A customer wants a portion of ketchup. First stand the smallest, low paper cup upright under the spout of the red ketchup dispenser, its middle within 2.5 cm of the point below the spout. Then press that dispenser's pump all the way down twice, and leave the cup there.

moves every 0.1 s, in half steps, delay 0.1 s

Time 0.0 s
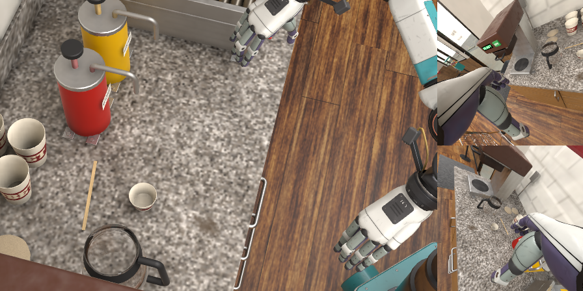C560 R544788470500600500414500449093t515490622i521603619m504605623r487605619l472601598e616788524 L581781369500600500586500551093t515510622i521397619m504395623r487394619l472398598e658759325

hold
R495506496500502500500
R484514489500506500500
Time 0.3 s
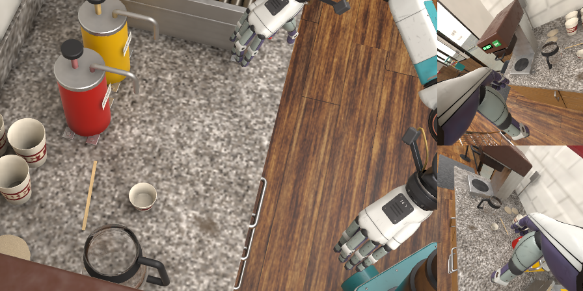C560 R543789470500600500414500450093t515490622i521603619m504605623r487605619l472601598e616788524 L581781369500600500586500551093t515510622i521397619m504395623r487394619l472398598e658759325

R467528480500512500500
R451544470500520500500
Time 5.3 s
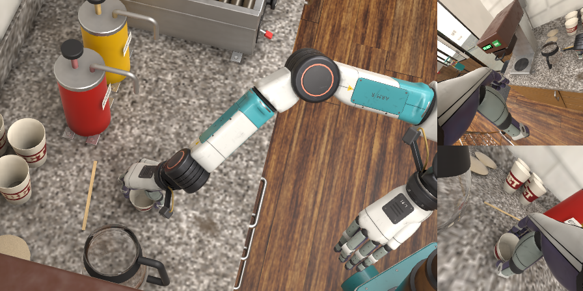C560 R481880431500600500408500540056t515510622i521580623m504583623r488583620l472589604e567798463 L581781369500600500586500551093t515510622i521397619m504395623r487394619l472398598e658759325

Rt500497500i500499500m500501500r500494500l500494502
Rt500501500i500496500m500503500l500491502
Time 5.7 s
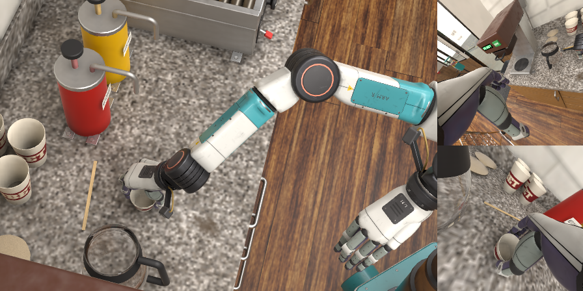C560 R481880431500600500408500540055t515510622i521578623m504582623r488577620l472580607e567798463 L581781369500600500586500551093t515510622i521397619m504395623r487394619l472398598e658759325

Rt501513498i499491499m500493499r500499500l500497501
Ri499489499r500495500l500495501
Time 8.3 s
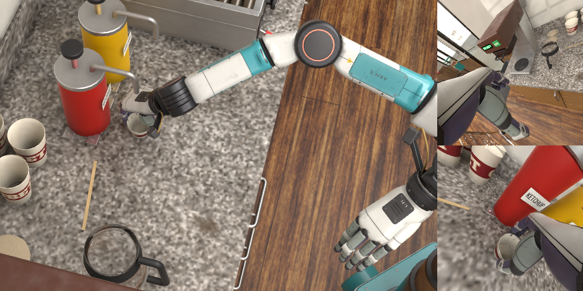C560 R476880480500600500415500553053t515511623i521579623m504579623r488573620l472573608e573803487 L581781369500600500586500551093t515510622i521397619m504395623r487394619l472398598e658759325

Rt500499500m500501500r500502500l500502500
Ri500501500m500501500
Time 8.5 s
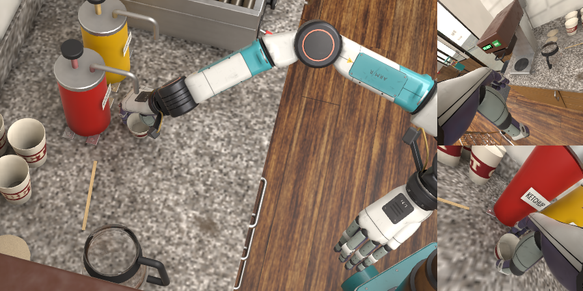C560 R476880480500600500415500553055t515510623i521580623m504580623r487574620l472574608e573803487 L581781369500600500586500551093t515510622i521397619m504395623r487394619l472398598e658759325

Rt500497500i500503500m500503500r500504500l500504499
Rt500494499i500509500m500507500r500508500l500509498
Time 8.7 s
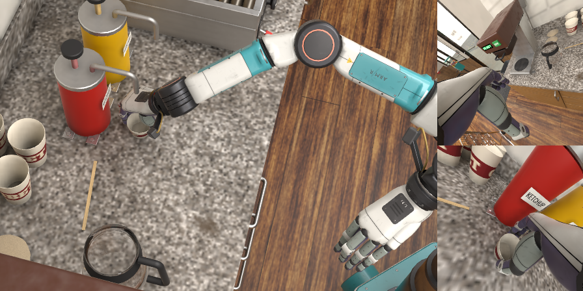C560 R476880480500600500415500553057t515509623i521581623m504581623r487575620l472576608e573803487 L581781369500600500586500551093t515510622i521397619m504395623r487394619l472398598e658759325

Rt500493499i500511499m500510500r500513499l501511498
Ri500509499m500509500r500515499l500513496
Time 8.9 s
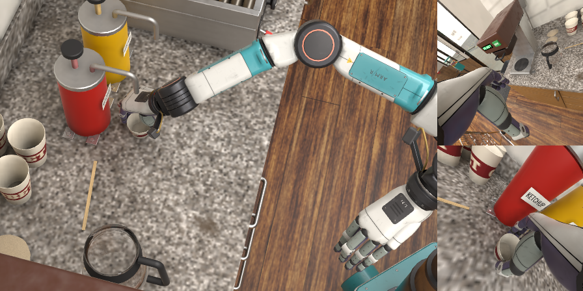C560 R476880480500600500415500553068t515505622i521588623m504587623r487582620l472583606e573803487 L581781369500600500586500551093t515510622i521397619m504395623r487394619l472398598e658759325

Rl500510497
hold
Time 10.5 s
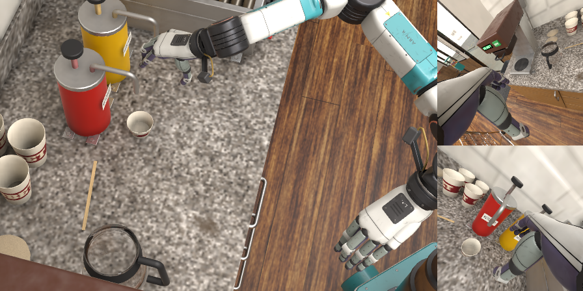C560 R490834492479598505407479530085t515497622i521597621m504598623r487599619l472596601e598799517 L581781369500600500586500551093t515510622i521397619m504395623r487394619l472398598e658759325

R451428508508480519500
R458450508505486513500
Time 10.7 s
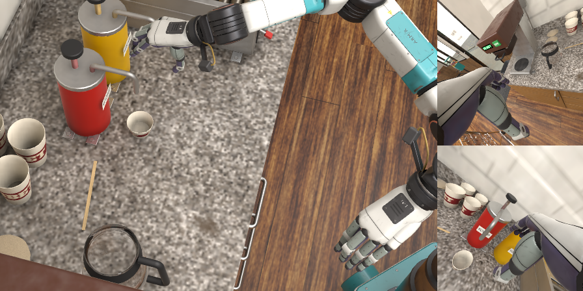C560 R484826493472596506407471522085t515497622i521597621m504598623r487599619l472596601e597796515 L581781369500600500586500551093t515510622i521397619m504395623r487394619l472398598e658759325

R471470505503490508500
R487486503
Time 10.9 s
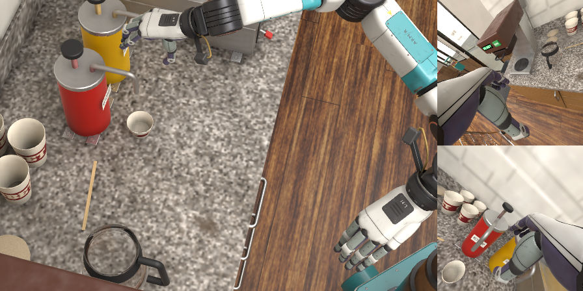C560 R481823493469595506407469519085t515497622i521597621m504598623r487599619l472596601e597794514 L581781369500600500586500551093t515510622i521397619m504395623r487394619l472398598e658759325

hold
hold
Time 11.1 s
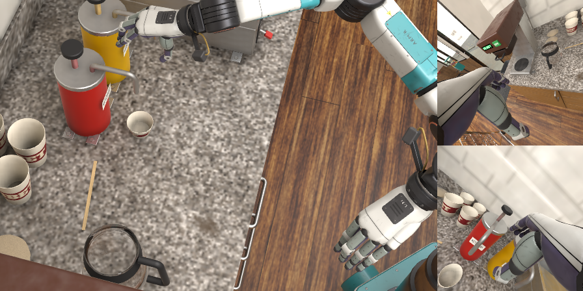C560 R480822494469595506407468517085t515497622i521597621m504598623r487599619l472596601e596794513 L581781369500600500586500551093t515510622i521397619m504395623r487394619l472398598e658759325

hold
R500500500
hold
Rt506503501i500504499m500501500
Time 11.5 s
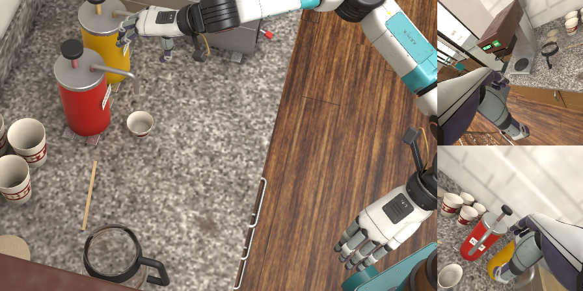C560 R480822494469595506407468517085t515497622i521597621m504598623r487599619l472596601e596794513 L581781369500600500586500551093t515510622i521397619m504395623r487394619l472398598e658759325

Rt533521501i501516494m500510499r500504499l500501499
Rt554549488i503530484m500525494r499513496l497505498
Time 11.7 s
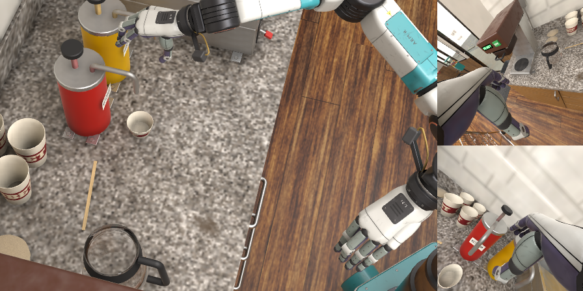C560 R480822494468595506407468517085t525502624i521602619m504600623r487599619l472597601e596794513 L581781369500600500586500551093t515510622i521397619m504395623r487394619l472398598e658759325

Rt551573469i505535476m501537486r497530485l494511493
Rt517582455i505527477m501541476r496534479l491517487
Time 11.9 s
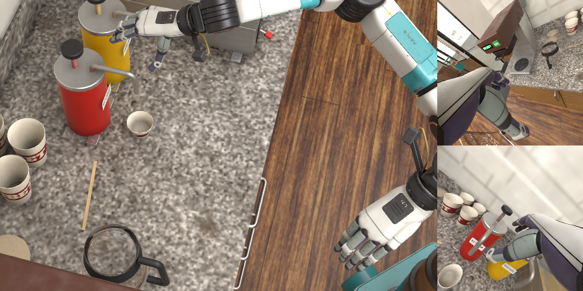C560 R480822494468595506407468517069t569540613i524626607m504622618r486613615l469601599e596794513 L581781369500600500586500551093t515510622i521397619m504395623r487394619l472398598e658759325

Rt490563461i503515484r496528478l492517485
Rt482535477
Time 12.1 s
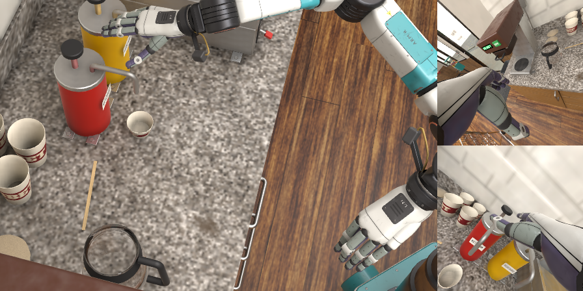C560 R480822494469595506407468517038t572589582i527639594m504646602r484635599l464613589e596794513 L581781369500600500586500551093t515510622i521397619m504395623r487394619l472398598e658759325

Rt489512492m500504495r499506494
Rt491504500m500502498l499502497
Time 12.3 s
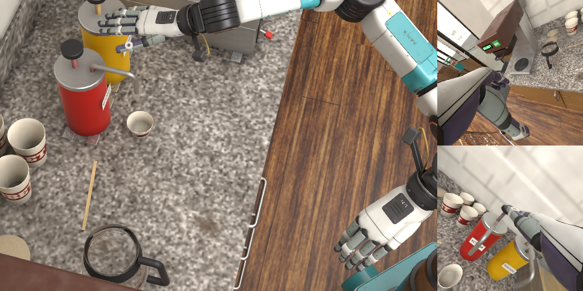C560 R480822494468595506407468517029t562601575i527641592m504649598r483640594l462618585e596794513 L581781369500600500586500551093t515510622i521397619m504395623r487394619l472398598e658759325

R492500496t494502501m500501498r500501500l499502497
R480502490r500501499
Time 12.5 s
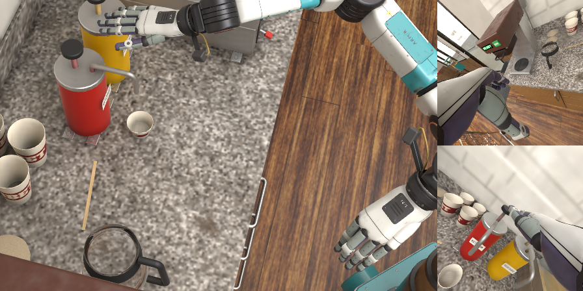C560 R479822493468595506407468517028t557603575i527641592m504650597r482641593l461619583e595793513 L581781369500600500586500551093t515510622i521397619m504395623r487394619l472398598e658759325

R460504481t499501499
R439506471
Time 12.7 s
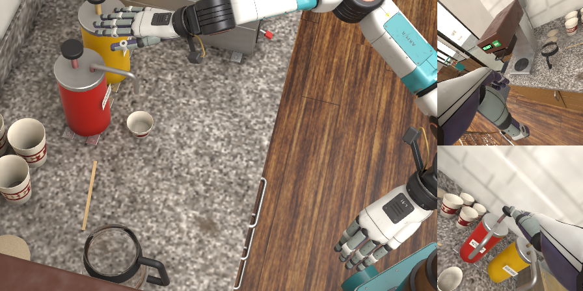C560 R475823491469595506407468517027t556603575i527641592m504650596r482642592l461620581e592790508 L581781369500600500586500551093t515510622i521397619m504395623r487394619l472398598e658759325

R430512466t500501499r500500499
R430518466
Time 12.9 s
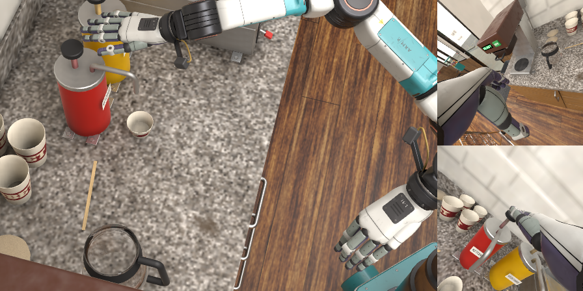C560 R469824489469595506407469517027t556604574i527641591m504650596r482642592l461620581e589789504 L581781369500600500586500551093t515510622i521397619m504395623r487394619l472398598e658759325

R448526475500500503500
R476534488
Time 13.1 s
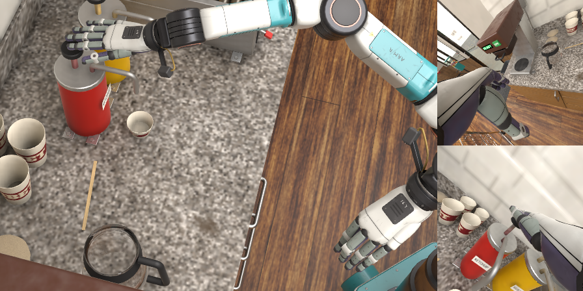C560 R461827484469595506407468517027t556604574i527641591m504651596r482642592l461620581e580790492 L581781369500600500586500551093t515510622i521397619m504395623r487394619l472398598e658759325

R493538498t501500500
R498540501
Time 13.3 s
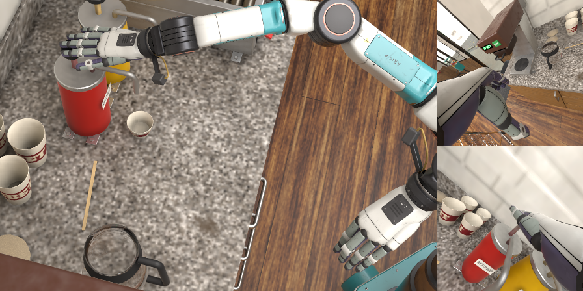C560 R460831484468594506407467517027t556604574i527641591m504652595r482643591l461620581e579791492 L582781369500600500586500551093t515510622i521397619m504395623r487394619l472398598e658759325

R501544502m500499500
R501548502
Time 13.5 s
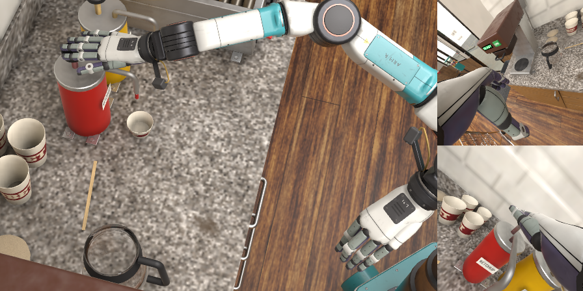C560 R460834484467594506407466517028t557603574i527642590m504652594r482643591l461620581e579792492 L582781369500600500586500551093t515510622i521397619m504395623r487394619l472398598e658759325

R501548502i500499500r500499500
R502544503t498500500m501498503
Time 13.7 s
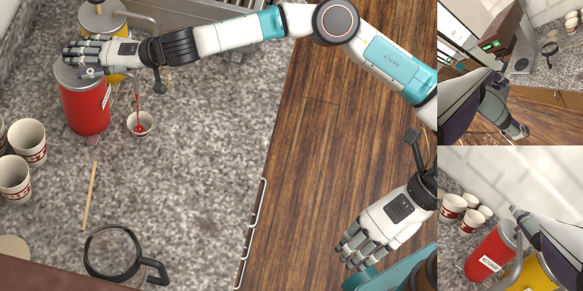C560 R460837484466594506408465517029t557604574i527642589m504653593r482644589l461620581e579793492 L582781369500600500586500551093t515510622i521397619m504395623r487394619l472398598e658759325

R502536503m501497504r501498503
Ri499497503m501495506r501496505
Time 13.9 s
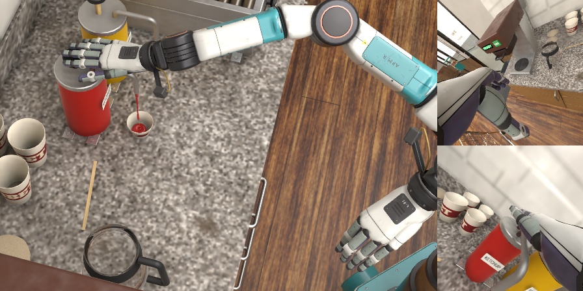C560 R460840483464593506408464517031t555604574i527644587m503655590r481646586l461620581e579793493 L582780369500600500586500551093t515510622i521397619m504395623r487394619l472398598e658759325

Ri499496505m502494508
Ri499495506m502494508r502494508
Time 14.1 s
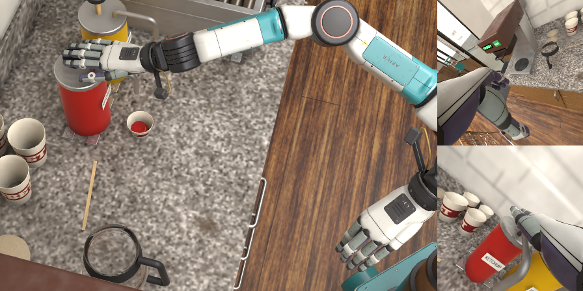C560 R459840484464593507409463517031t555604574i528644587m503655589r481646586l461620581e579794493 L582781369500600500586500551093t515510622i521397619m504395623r487394619l472398598e658759325

Ri499493509m502492510 L496500501
Ri499493509m502491511r502493509
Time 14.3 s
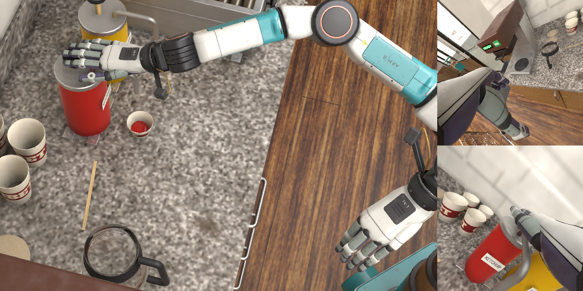C560 R459840484464593507409463517031t555604574i528644587m504655589r482646586l461620581e579794493 L582781369500600500586500551093t515510622i521397619m504395623r487394619l472398598e658759325

Ri498492509m502491511r502492509
Ri498492509m502490511r502492510
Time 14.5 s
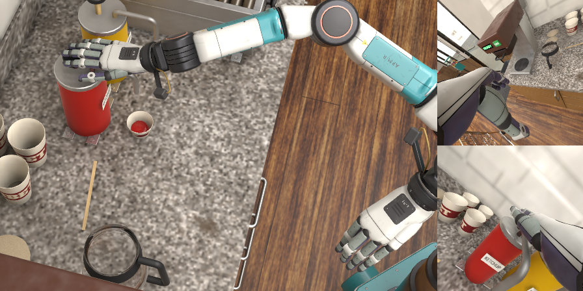C560 R459839484463593507409463517029t555604574i528643589m504654591r482645587l461620581e579793493 L582781369500600500586500551093t515510622i521397619m504395623r487394619l472398598e658759325

R505522504m502490512r502492510
R505506504i498493509m503490512r502491510
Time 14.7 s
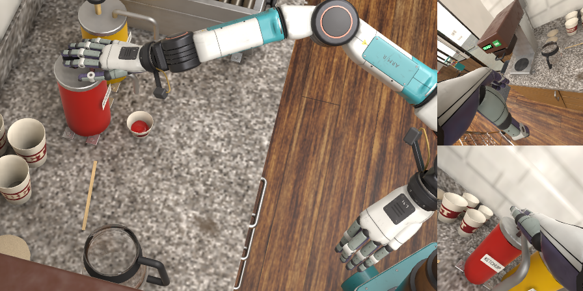C560 R459839484463593507409463517028t555604574i528641590m504653592r482644589l461620581e579793493 L582781369500600500586500551093t515510622i521397619m504395623r487394619l472398598e658759325

R505486504i497493508m503489513
R505464504i497495506m503490511r502491510
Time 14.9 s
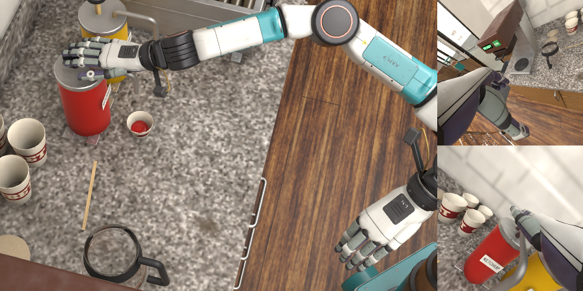C560 R459837484465593507408464517025t555604574i528638594m504650596r482641593l461620581e579793492 L581781369500600500586500551093t515510622i521397619m504395623r487394619l472398598e658759325

R507448502i497495505m502489511r502494507
R507452502i496498503m502489511r502495506
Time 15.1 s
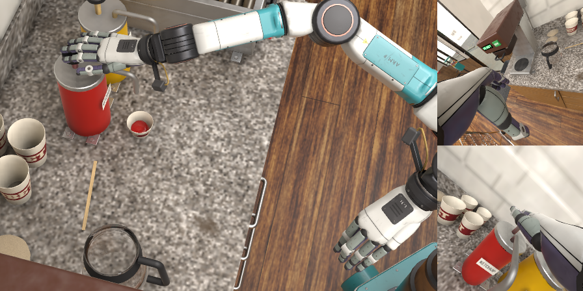C560 R459831484466594507408465517023t555604574i527636596m506646600r483637597l461620581e579791492 L581781369500600500586500551093t515510622i521397619m504395623r487394619l472398598e658759325

R504464502
Ri500503497m500495505r500500501
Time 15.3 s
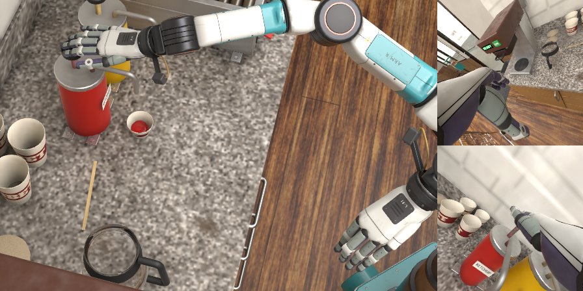C560 R460826484467594506407467517020t555604574i524635598m506642605r484635600l461620581e579790491 L581781369500600500586500551093t515510622i521397619m504395623r487394619l472398598e658759325

R503506500i502504495m499496504r498505495
R502528499i502504495m499498502r498506493
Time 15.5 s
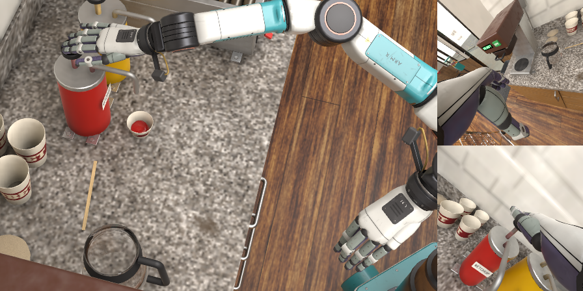C560 R460827484467594506407467517021t555604574i525637595m506642605r484636599l461620581e579790491 L581781369500600500586500551093t515510622i521397619m504395623r487394619l472398598e658759325

R500548500m499498502r499505494
R501558502m499500500
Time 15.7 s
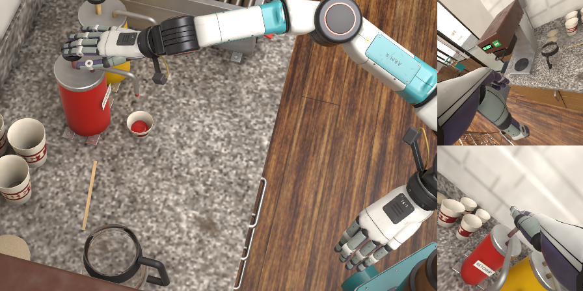C560 R460831484467594506407466517023t555604574i526639593m505644604r483641594l461620581e579791492 L582780369500600500586500551093t515510622i521397619m504395623r487394619l472398598e658759325

R501562502m499500501r500502497
R501558504m499500500
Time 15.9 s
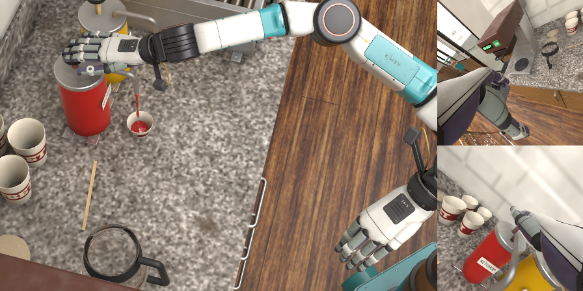C560 R460836483466594506408465517026t555604574i526640593m504649598r483642593l461620581e579792493 L582780369500600500586500551093t515510622i521397619m504395623r487394619l472398598e658759325

R501552504m500498502
R501538504m500496505r500498502
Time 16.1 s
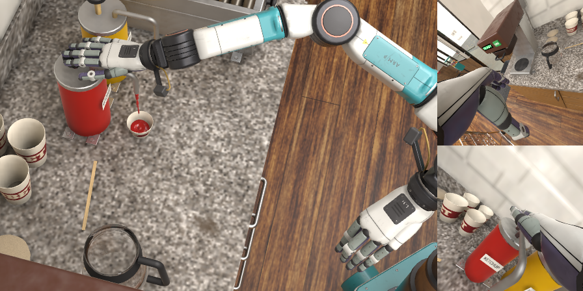C560 R460839483464593506408463517029t555604574i527642590m504653593r482644589l461620581e579793493 L582780369500600500586500551093t515510622i521397619m504395623r487394619l472398598e658759325

hold
Rm501493508r500497504
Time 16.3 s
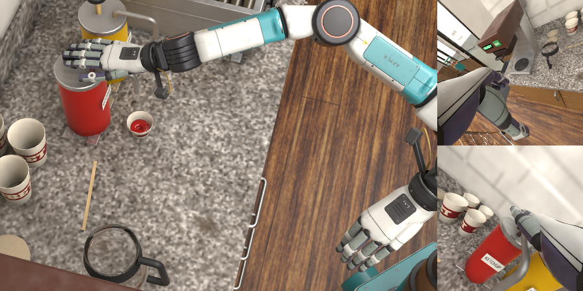C560 R459839483463593507409463517029t555604574i527643589m504654592r482645588l461620581e579794493 L582780369500600500586500551093t515510622i521397619m504395623r487394619l472398598e658759325

Rm501492509
Rm501491510
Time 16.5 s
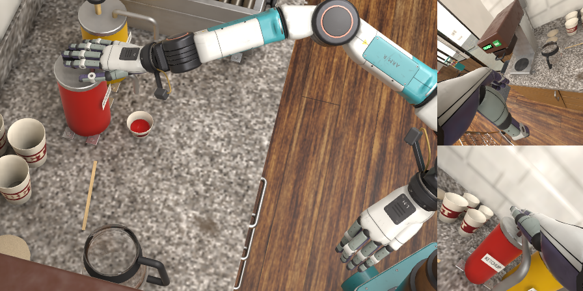C560 R459840483463593507409462517030t555604574i527643589m504654591r482645587l461620581e579794493 L582781369500600500586500551093t515510622i521397619m504395623r487394619l472398598e658759325

Ri499497505m501493509r500496506
Ri499496505m501492510r501495507
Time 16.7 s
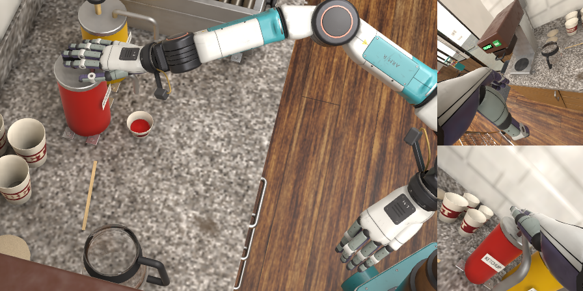C560 R459840483463593507409462517030t555604574i528643588m504654591r482646587l461620581e579794493 L582781369500600500586500551093t515510622i521397619m504395623r487394619l472398598e658759325

Ri499495507m502492511r501494508
R502518506i498494507m502491511r501491511
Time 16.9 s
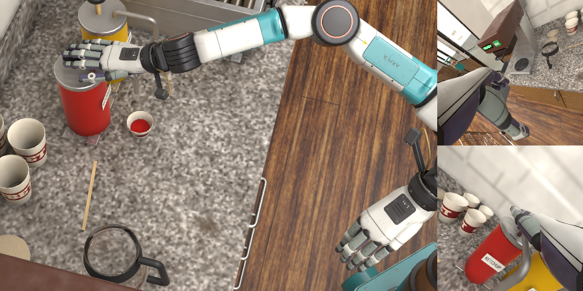C560 R459840483463593507409462517030t555604574i528643589m504654591r482645587l461620581e579794493 L582780369500600500586500551093t515510622i521397619m504395623r487394619l472398598e658759325

R502502506m502491512r501491511
R504482505i497496505m502489513r501491511
